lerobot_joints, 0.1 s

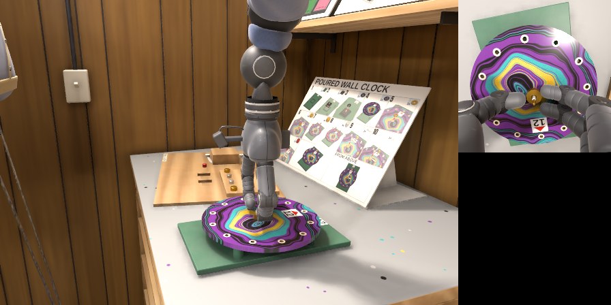R joints 89 46 -111 118 -71 -11 83, 622 -238 54, 0 1 -100, 22 98 1, 21, tips 0 -25 159, 15 18 161, -15 19 161. Torso joints 770. Camera 385 -804 337, 29 92 -27, 95 -30 0
{"j1.pos": 89.2, "j2.pos": 46.3, "j3.pos": -110.8, "j4.pos": 118.1, "j5.pos": -70.7, "j6.pos": -10.7, "j7.pos": 82.6, "grip.pos": 14, "thumb_x.pos": 0.0, "thumb_y.pos": -25.1, "thumb_z.pos": 158.8, "index_x.pos": 15.2, "index_y.pos": 17.9, "index_z.pos": 160.9, "middle_x.pos": -15.2, "middle_y.pos": 18.9, "middle_z.pos": 161.1, "t1.pos": 769.7}

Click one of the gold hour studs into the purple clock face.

{"j1.pos": 91.0, "j2.pos": 46.3, "j3.pos": -110.6, "j4.pos": 119.2, "j5.pos": -71.8, "j6.pos": -9.3, "j7.pos": 83.7, "grip.pos": 19, "thumb_x.pos": 0.0, "thumb_y.pos": -26.8, "thumb_z.pos": 158.4, "index_x.pos": 15.2, "index_y.pos": 24.5, "index_z.pos": 160.8, "middle_x.pos": -15.2, "middle_y.pos": 25.4, "middle_z.pos": 161.1, "t1.pos": 771.7}
